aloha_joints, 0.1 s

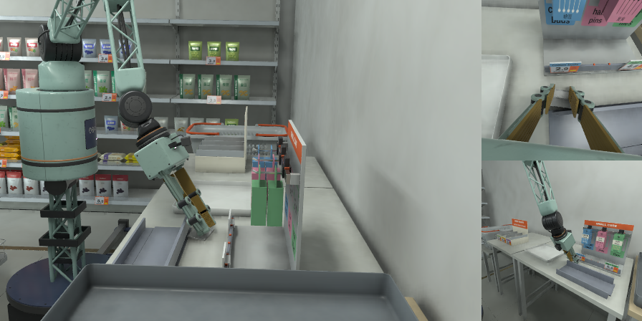R joints 55 63 98 107 22 34, 664 -700 36, 53 -13 -83, -22 -98 2, 39. Torso joints 222. Base. Camera 780 -1811 458, -2 97 -22, 100 2 2
[0.966, 1.096, 1.706, 1.864, 0.391, 0.591, 0.22, 0.222, 0.000, 0.000, 0.000]

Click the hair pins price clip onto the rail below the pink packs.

[0.966, 1.079, 1.714, 1.845, 0.389, 0.611, 0.20, 0.222, 0.000, 0.000, 0.000]
